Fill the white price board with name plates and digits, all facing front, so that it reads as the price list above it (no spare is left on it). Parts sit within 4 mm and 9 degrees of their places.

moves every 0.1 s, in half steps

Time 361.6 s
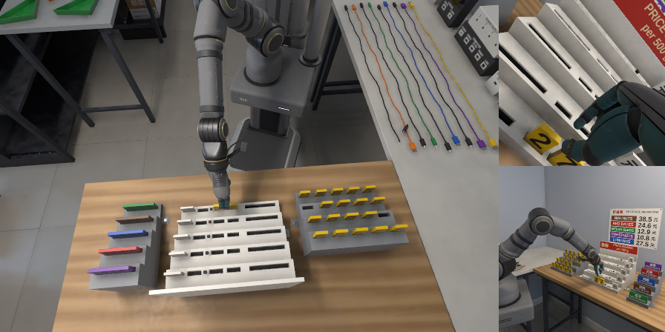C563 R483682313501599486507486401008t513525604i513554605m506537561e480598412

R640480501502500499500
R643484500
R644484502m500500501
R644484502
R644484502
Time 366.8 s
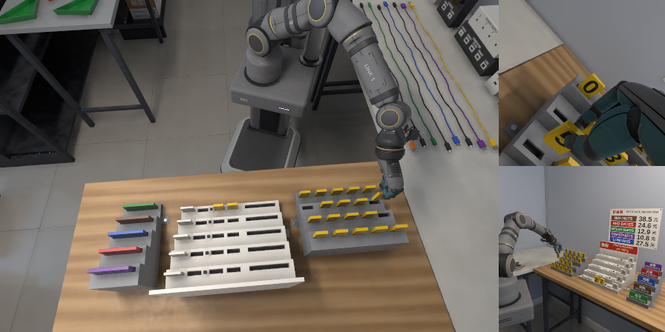C563 R587669314501599489507489401000t513531604i514547605m505537556e546601411

R380450499
R364478497m500500498
R358496497
R355506496
R356508498m500501499
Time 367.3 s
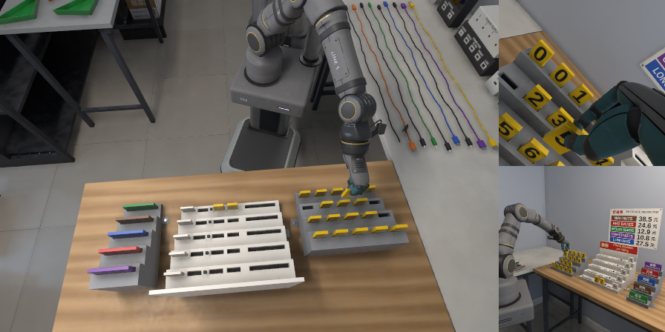C563 R561663314501599489507489401000t513531604i514547605m505537554e532592414

R355508496503502501500
R355508496
R355510496
R353510497
R354510499
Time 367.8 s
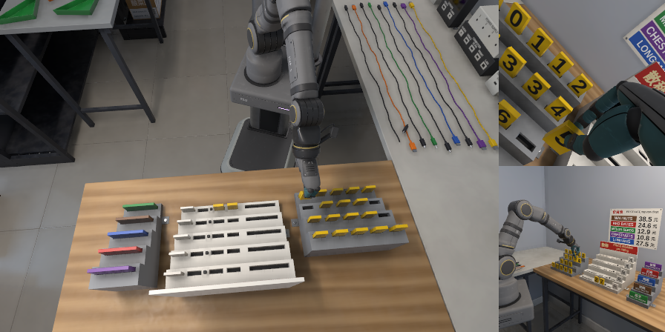C563 R533666313501599490507490401000t513531604i514547605m505538553e518588414

R354508499
R354508499
R353508497
R353510497
R353510497
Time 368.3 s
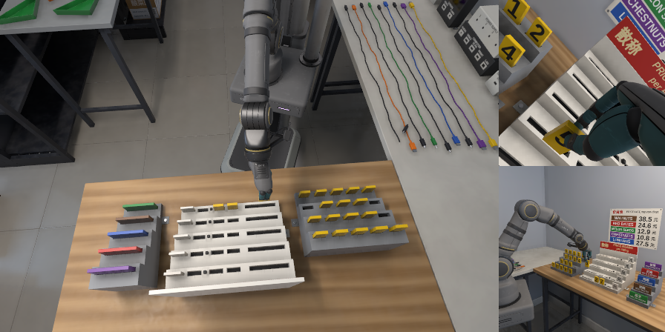C563 R504668312501599490507490401000t513531604i514547605m505538553e503589413

R353510497500502500500
R353510497
R356514498
R360522499
R376536499
